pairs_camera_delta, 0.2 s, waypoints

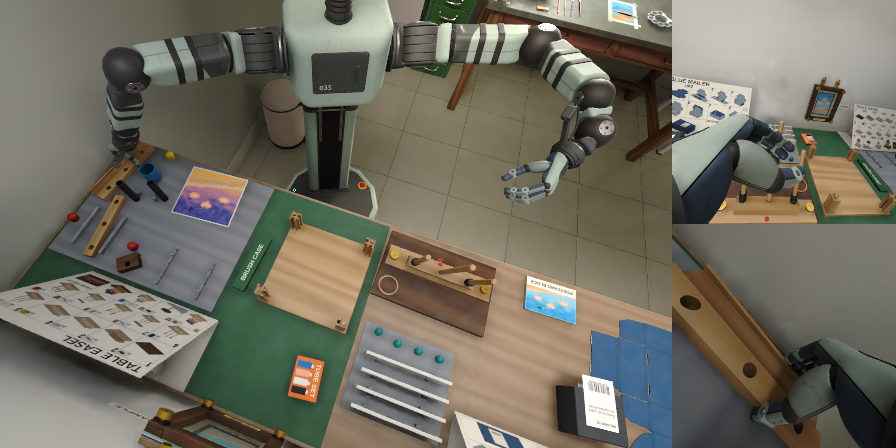R -713 -218 1107, -3 42 91, -91 -38 15, 58, tips 14 4 105, 17 75 108, 3 74 105, -11 74 102. L 377 -87 700, -89 15 44, 7 -89 44, 20, tips 12 -23 105, 18 -55 105, 3 -55 105, -10 -56 102. Base. Camera 962, 3 -42 -91

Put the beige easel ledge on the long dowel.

R: position x=+0 y=-5 z=-10 rotation rx=+0.1 ry=+0.0 rz=+0.1 grip=-15 thumb thumb_x=+1 thumb_y=+34 thumb_z=-5 index index_x=+0 index_y=-11 index_z=+1 middle middle_x=+1 middle_y=-15 middle_z=-3 ring ring_x=+1 ring_y=-7 ring_z=+0 | L: position x=+0 y=+0 z=+0 rotation rx=+0.0 ry=-0.1 rz=+0.0 grip=-1 thumb thumb_x=+0 thumb_y=+0 thumb_z=+0 index index_x=+0 index_y=+0 index_z=+0 middle middle_x=+0 middle_y=+1 middle_z=+0 ring ring_x=+0 ring_y=+0 ring_z=+0 | base forward=+0 left=+0 turn_left=+0.0
